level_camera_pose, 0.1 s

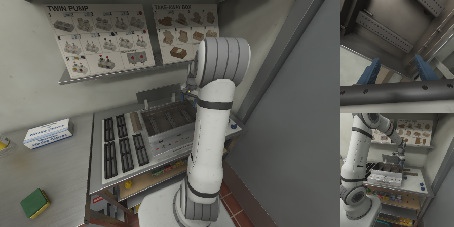R 117 479 614, -4 100 9, -88 -8 47, 70. Base. Camera 1542, 0 68 73, 100 0 0
R529620404496600509412492547070 B500500500

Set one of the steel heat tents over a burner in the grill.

R540621411497600507423493563070
